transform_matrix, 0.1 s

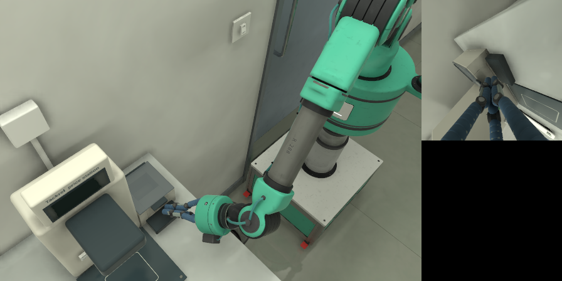R 925 -64 957, 34 -77 -54, -21 49 -84, 2. Camera 1172 327 1902, -43 -41 -80, -72 69 3
matrix: -0.916 -0.213 0.339 0.925 -0.401 0.491 -0.773 -0.064 -0.002 -0.845 -0.535 0.957; gripper: 0.002

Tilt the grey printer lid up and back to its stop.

matrix: -0.908 -0.209 0.363 0.933 -0.419 0.458 -0.784 -0.077 -0.002 -0.864 -0.504 0.951; gripper: 0.000
